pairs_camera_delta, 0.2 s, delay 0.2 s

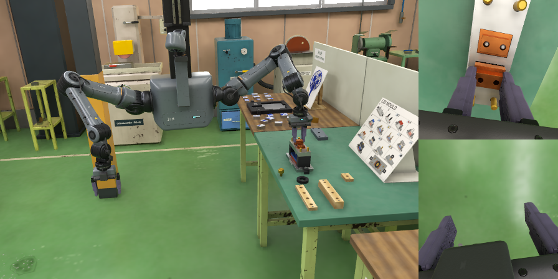R -470 241 1630, 4 93 36, -99 9 -11, 94. L 436 -2 1711, 5 93 36, -100 6 -4, 33. Base. Camera 1574, -4 -93 -36

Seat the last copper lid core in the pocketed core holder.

R: position x=+0 y=+0 z=+0 | L: position x=-1 y=+19 z=+9 grip=-33 | base forward=+0 left=+0 turn_left=+0.0
